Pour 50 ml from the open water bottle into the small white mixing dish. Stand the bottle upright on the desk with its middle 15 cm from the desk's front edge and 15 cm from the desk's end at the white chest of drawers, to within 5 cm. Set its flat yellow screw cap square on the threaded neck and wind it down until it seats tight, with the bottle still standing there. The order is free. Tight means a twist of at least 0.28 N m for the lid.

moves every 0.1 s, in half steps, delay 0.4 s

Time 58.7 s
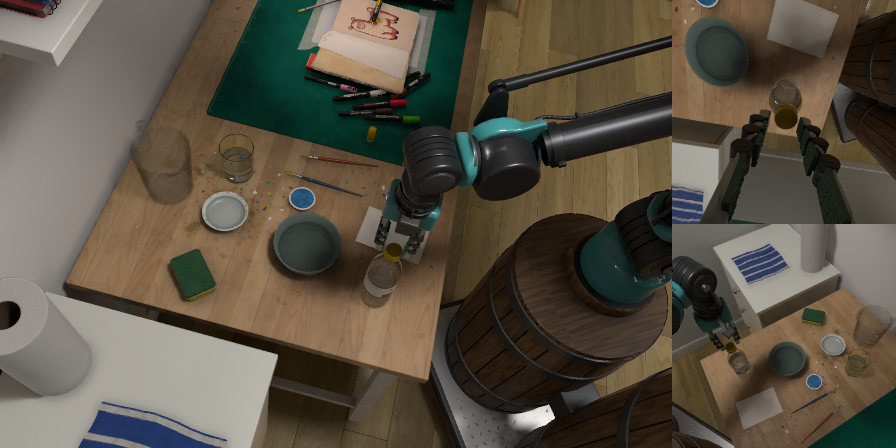C560 R551722366500600500596500474033

R502508500
R502510498
R502514498
R502520498
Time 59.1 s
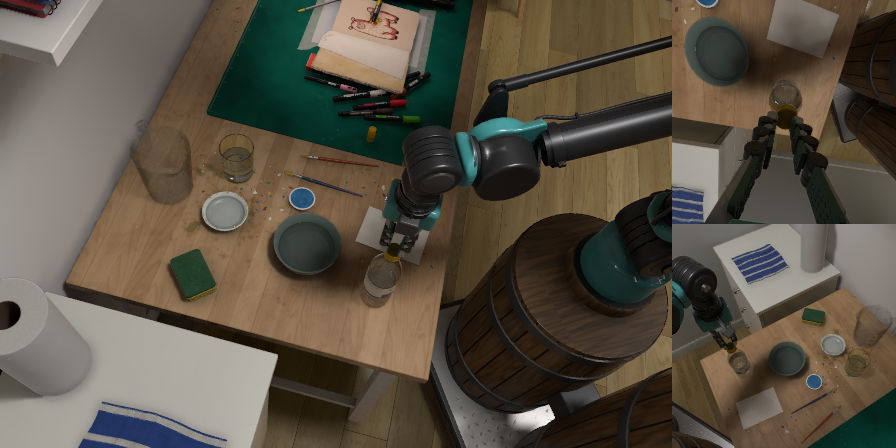C560 R551723366500600500596500474018

R502526500
hold
R502526500
hold
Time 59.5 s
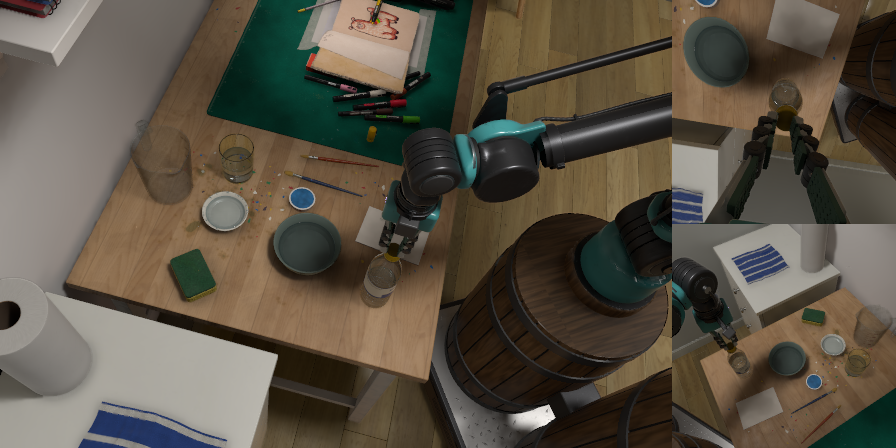C560 R551724366500600500596500474018

hold
R502532498
R502538498500502500500
R502540500500514500500
